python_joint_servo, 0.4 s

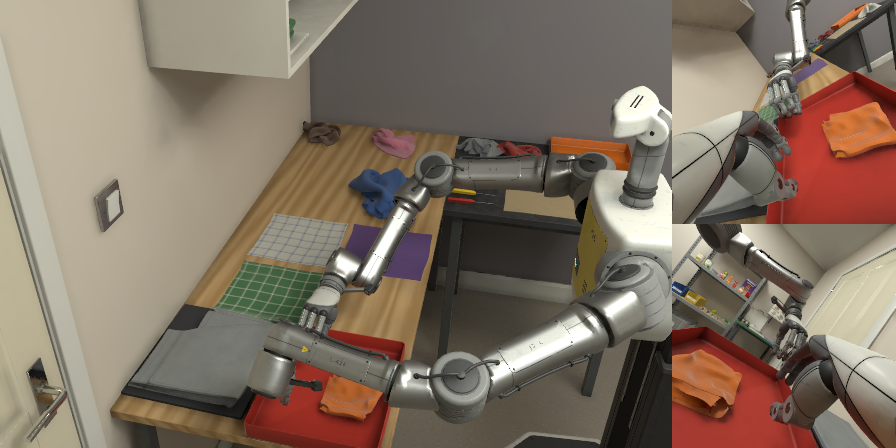R joints 83 28 -111 73 64 27 28, 729 118 87, 15 59 -79, 21 76 61, 34, tips 14 25 134, 25 75 135, 6 76 135, -12 77 131. L joints 63 46 -45 54 113 -76 -70, 763 284 107, 3 -18 -98, -16 97 -18, 35, tips 14 -25 134, 25 -76 135, 7 -76 135, -11 -77 131. Torso joints 681. Base. Camera 499 1327 1195, 13 -84 -53, -99 -15 0
right.servo_j([1.441, 0.482, -1.943, 1.275, 1.109, 0.478, 0.494])
right.gripper.move(0.034)
right.move_thumb(0.014, 0.025, 0.134)
right.move_index(0.025, 0.075, 0.135)
right.move_middle(0.006, 0.076, 0.135)
right.move_ring(-0.012, 0.077, 0.131)
left.servo_j([1.100, 0.809, -0.777, 0.947, 1.969, -1.329, -1.214])
left.gripper.move(0.035)
left.move_thumb(0.014, -0.025, 0.134)
left.move_index(0.025, -0.076, 0.135)
left.move_middle(0.007, -0.076, 0.135)
left.move_ring(-0.011, -0.077, 0.131)
torso.move(0.681)
base.move(0.000, 0.000, 0.000)

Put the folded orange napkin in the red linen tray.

right.servo_j([1.392, 0.398, -2.020, 1.053, 1.018, 0.789, 0.599])
right.gripper.move(0.035)
right.move_ring(-0.012, 0.077, 0.132)
left.servo_j([1.100, 0.810, -0.777, 0.948, 1.970, -1.329, -1.213])
left.move_thumb(0.014, -0.024, 0.135)
left.move_ring(-0.011, -0.076, 0.131)
